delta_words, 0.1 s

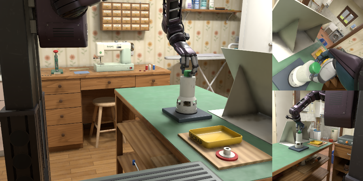R 199 158 974, 0 100 0, 50 0 -86, 36, tips 13 15 105, 20 63 106, 5 64 106, -8 34 55, -18 33 50. Base. Camera 334, 0 23 97, 100 0 0

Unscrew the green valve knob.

R right 0 cw 1 open 1t500500500i500500500m500501500r500500500l500500499 B500500500
